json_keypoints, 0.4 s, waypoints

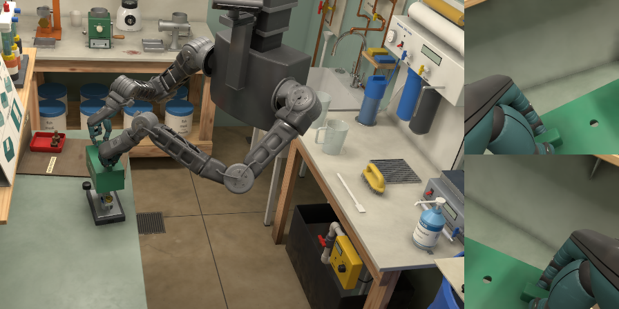R 439 -318 253, 10 21 -97, 91 -42 0, 2, tips 15 34 124, 16 59 125, 7 45 63, -10 43 56. L 492 -192 254, -11 -23 -97, -91 41 0, 2, tips 15 -35 124, 16 -60 125, 7 -45 63, -11 -43 56. Base. Camera 1422 1078 1342, -66 -52 -54, -68 73 12
{"right": {"points": [427.0, -344.0, 369.5, 429.0, -313.7, 252.8, 449.3, -323.0, 252.9], "thumb": [14.9, 34.4, 123.7], "index": [16.1, 58.7, 125.3], "middle": [6.7, 44.7, 63.0], "ring": [-10.0, 42.5, 55.9]}, "left": {"points": [505.3, -163.9, 369.8, 482.2, -187.1, 253.8, 502.4, -196.2, 253.7], "thumb": [15.2, -35.3, 123.9], "index": [15.6, -59.7, 125.1], "middle": [6.9, -45.5, 62.6], "ring": [-10.7, -43.1, 55.6]}, "base": [0.0, 0.0, 0.000]}

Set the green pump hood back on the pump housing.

{"right": {"points": [423.8, -341.1, 314.8, 428.7, -310.2, 198.5, 446.6, -318.9, 198.7], "thumb": [19.3, 65.4, 109.7], "index": [21.8, 27.9, 109.4], "middle": [6.6, 44.2, 63.2], "ring": [-9.9, 42.1, 56.2]}, "left": {"points": [506.6, -162.8, 316.7, 485.2, -185.6, 200.4, 503.2, -194.3, 200.5], "thumb": [18.8, -66.4, 108.4], "index": [21.4, -29.4, 109.3], "middle": [6.8, -44.6, 63.2], "ring": [-10.8, -43.1, 55.5]}, "base": [0.0, -0.2, 0.000]}
